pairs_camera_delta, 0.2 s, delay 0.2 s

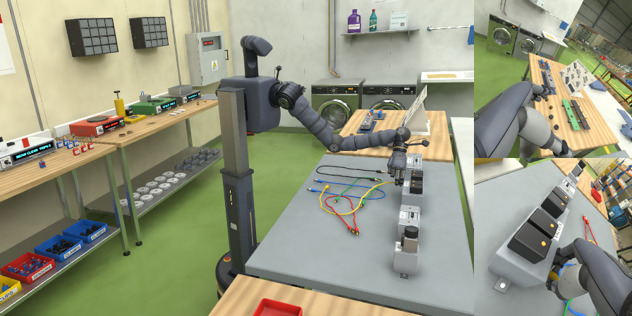R 738 109 1709, 4 94 35, -45 33 -83, 11, tips 10 34 124, 24 60 125, 6 60 126, -10 43 56, -22 42 51. L 392 -405 2266, 87 46 -17, -36 35 -87, 96, tips 15 12 123, 21 -106 124, 4 -106 125, -13 -107 122, -28 -104 102. Base. Camera 778, -8 -94 -33

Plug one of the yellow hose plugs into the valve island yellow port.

R: position x=-9 y=+2 z=+6 rotation rx=-8.2 ry=+5.6 rz=-15.8 grip=+9 thumb thumb_x=+0 thumb_y=-5 thumb_z=+0 index index_x=-1 index_y=+4 index_z=+0 middle middle_x=-1 middle_y=+4 middle_z=+0 ring ring_x=+0 ring_y=+0 ring_z=+0 little little_x=+0 little_y=+0 little_z=+0 | L: position x=+2 y=+0 z=+0 rotation rx=+0.1 ry=+0.0 rz=+0.0 | base forward=+0 left=+0 turn_left=+0.0
